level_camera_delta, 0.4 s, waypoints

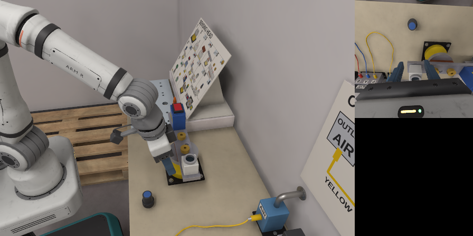R -34 520 455, 24 97 4, -29 3 96, 52. Camera 673, -1 63 78, 100 2 0

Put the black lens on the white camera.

R436583479491467526500
